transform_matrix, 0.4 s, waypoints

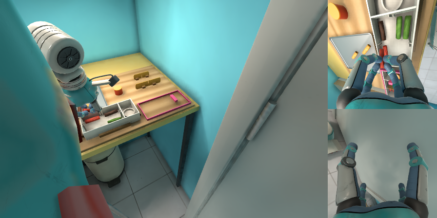R 189 -365 689, 73 16 -66, 38 -91 20, 126, tips 0 -73 123, 72 0 123, 0 72 123, -72 0 123. L 152 460 934, 5 31 -95, 47 -85 -26, 14, tips 0 11 120, 9 0 120, 0 -16 122, -14 0 122. Base. Head 52 43. Camera 127 64 1237, 45 57 -68, 78 -62 0
right matrix: 0.571 0.376 0.730 0.189 0.392 -0.906 0.159 -0.365 0.721 0.195 -0.665 0.689; gripper: 0.126; thumb: 0.000 -0.073 0.123; index: 0.072 0.000 0.123; middle: 0.000 0.072 0.123; ring: -0.072 0.000 0.123
left matrix: 0.883 0.466 0.052 0.152 0.429 -0.847 0.315 0.460 0.191 -0.256 -0.948 0.934; gripper: 0.014; thumb: 0.000 0.011 0.120; index: 0.009 0.000 0.120; middle: 0.000 -0.016 0.122; ring: -0.014 0.000 0.122
base: 0.000 0.000 0.000
head: 0.899 0.752

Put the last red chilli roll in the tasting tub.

right matrix: 0.566 0.378 0.733 0.188 0.388 -0.906 0.167 -0.364 0.727 0.189 -0.660 0.689
left matrix: 0.885 0.464 0.045 0.151 0.428 -0.847 0.314 0.448 0.184 -0.259 -0.948 0.920; gripper: 0.000; thumb: 0.000 0.012 0.121; index: 0.010 0.000 0.119; middle: 0.000 -0.010 0.120; ring: -0.009 0.000 0.120
base: 0.001 0.000 0.000
head: 0.897 0.750
